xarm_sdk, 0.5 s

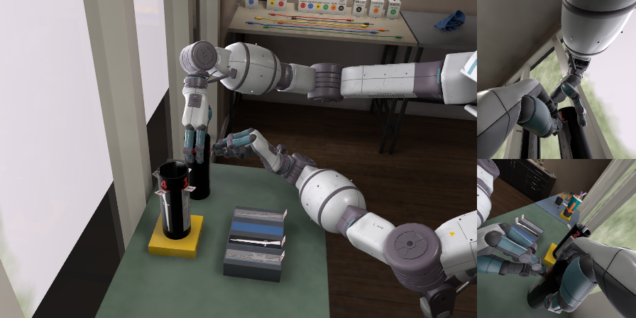R 856 -384 163, -1 -1 -100, 39 92 -1, 66, tips 22 14 154, 30 99 154, 6 101 154. L 801 -366 166, 97 -20 -15, -19 -18 -96, 0, tips 21 -50 153, 25 -66 154, 9 -56 78. Camera 1044 612 846, -24 -78 -58, -96 27 4
right.set_servo_cartesian([855.8, -383.9, 163.4, -179.3, -0.6, 156.9])
right.set_gripper_position(472)
right.move_thumb(21.9, 13.5, 153.6)
right.move_index(30.2, 98.6, 154.3)
right.move_middle(5.5, 101.3, 154.5)
left.set_servo_cartesian([800.7, -365.7, 165.7, -99.1, -12.5, -99.7])
left.set_gripper_position(0)
left.move_thumb(20.9, -49.8, 152.8)
left.move_index(25.1, -66.1, 154.4)
left.move_middle(8.7, -55.7, 78.3)

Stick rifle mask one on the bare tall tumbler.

right.set_servo_cartesian([856.0, -384.2, 160.5, -179.5, -0.7, 156.7])
right.set_gripper_position(367)
right.move_thumb(22.1, 33.5, 151.7)
right.move_index(29.9, 87.4, 152.6)
right.move_middle(5.5, 92.6, 153.6)
left.set_servo_cartesian([796.2, -364.1, 163.3, -99.1, -12.5, -99.7])
left.set_gripper_position(4)
left.move_thumb(22.2, -56.9, 150.7)
left.move_index(26.0, -60.0, 152.3)
left.move_middle(8.7, -55.8, 78.1)
